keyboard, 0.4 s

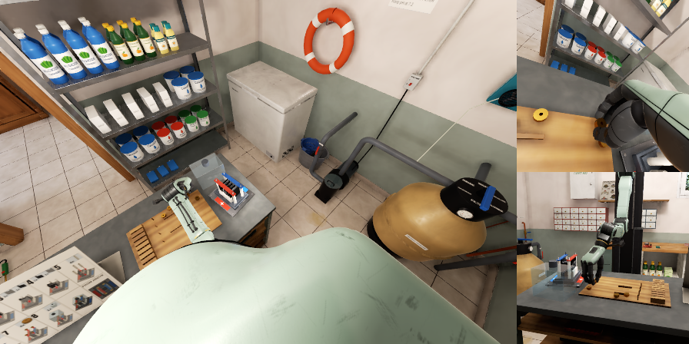R -405 868 459, 0 100 0, -25 0 97, 16, tips 19 37 148, 31 72 150, 8 73 150, -13 50 71. Base. Camera 940, 0 82 58, 100 0 0

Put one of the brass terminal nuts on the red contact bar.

> d71 r38 s8 q12 x15 thumb 0 2 0 index -1 -2 -1 middle 0 -1 0 ring 0 1 -2
